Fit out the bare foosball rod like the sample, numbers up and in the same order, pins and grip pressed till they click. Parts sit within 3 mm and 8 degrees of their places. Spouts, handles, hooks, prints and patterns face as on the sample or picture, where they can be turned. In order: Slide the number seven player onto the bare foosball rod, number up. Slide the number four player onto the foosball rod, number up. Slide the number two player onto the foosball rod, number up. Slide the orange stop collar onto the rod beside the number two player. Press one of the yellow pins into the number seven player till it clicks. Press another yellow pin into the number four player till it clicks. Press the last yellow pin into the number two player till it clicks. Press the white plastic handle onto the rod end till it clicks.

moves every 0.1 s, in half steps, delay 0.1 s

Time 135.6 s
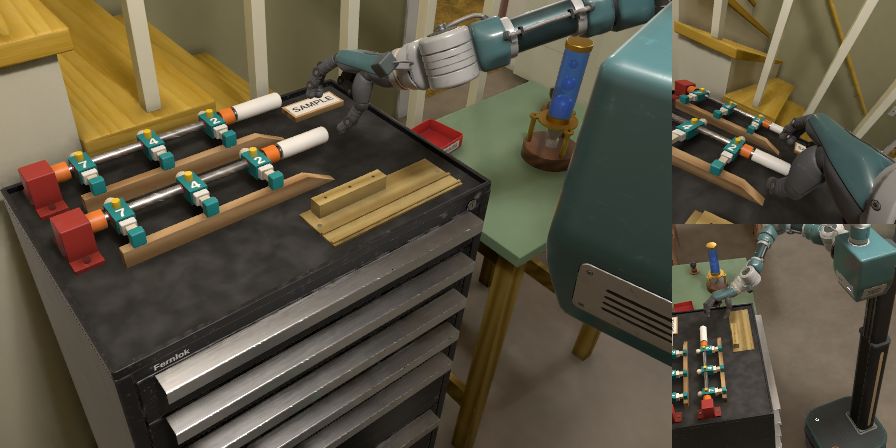C540 R498631476454588508443463573061t514509624i524584625m506584625r490540566l479539560e613572462

done
